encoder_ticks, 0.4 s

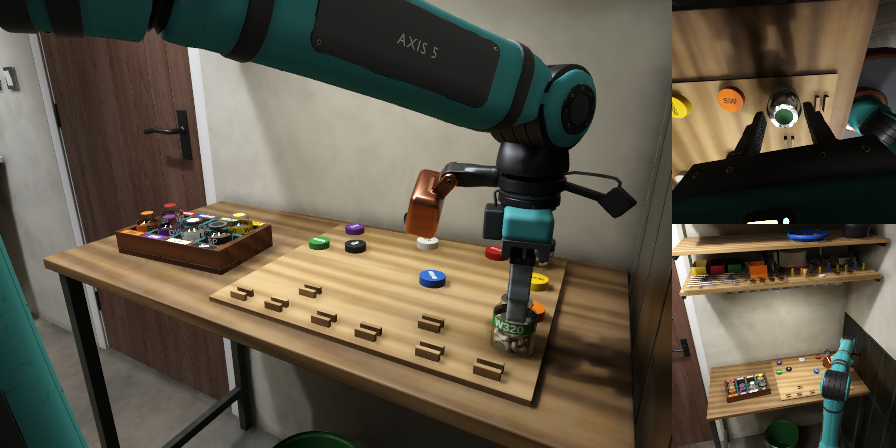R joints 35 -11 117 0 73 -130, 448 -270 76, 0 0 -100, -100 -10 0, 52. Camera -65 -295 331, 84 44 -31, 46 -89 -2
2445,1923,3383,2047,2884,564,52

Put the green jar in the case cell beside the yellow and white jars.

2445,1923,3383,2047,2884,564,0
